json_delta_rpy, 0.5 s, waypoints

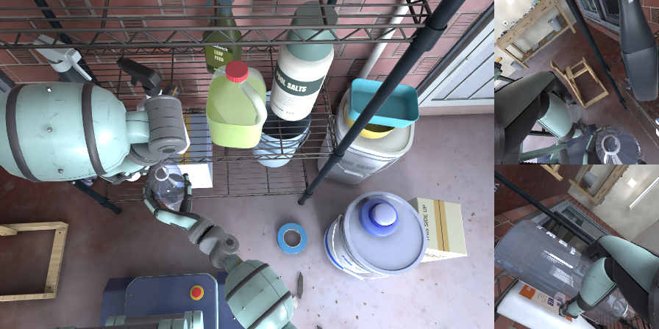R 517 -70 86, 99 16 1, -16 99 0, 62, tips 16 3 125, 21 81 125, 4 81 125, -12 83 121. L 488 -35 240, 1 0 -100, 1 -100 0, 13, tips 14 -30 124, 14 -71 125, 6 -45 63, -10 -43 56. Camera 261 -227 793, 38 -6 -92, -6 -100 4

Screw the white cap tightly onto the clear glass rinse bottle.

{"right": {"position": {"x": -18.1, "y": 40.9, "z": 5.7}, "rotation": {"roll": 0.0, "pitch": 0.1, "yaw": 0.4}, "grip": 0.50, "thumb": {"thumb_x": -4.0, "thumb_y": 37.0, "thumb_z": -4.0}, "index": {"index_x": -0.5, "index_y": -24.4, "index_z": -5.2}, "middle": {"middle_x": 0.0, "middle_y": -13.5, "middle_z": -3.1}, "ring": {"ring_x": 0.6, "ring_y": -9.0, "ring_z": -1.0}}, "left": {"position": {"x": -0.4, "y": -0.1, "z": 0.3}, "grip": 0.00, "thumb": {"thumb_x": 1.7, "thumb_y": -21.0, "thumb_z": -7.0}, "index": {"index_x": 3.1, "index_y": 20.6, "index_z": -5.7}, "middle": {"middle_x": 0.0, "middle_y": 0.0, "middle_z": -0.1}, "ring": {"ring_x": 0.0, "ring_y": -0.1, "ring_z": 0.0}}}
